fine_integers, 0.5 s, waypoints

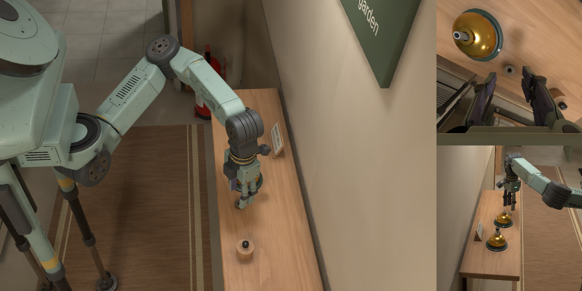R 631 -56 59, 0 0 -100, 52 -85 0, 50. Camera 522 -790 1049, 5 67 -74, 100 -6 1
63141,-5641,5927,-30236,-8513,-12,5018

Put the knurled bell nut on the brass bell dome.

63210,-5646,2047,-30240,-8507,-12,5018
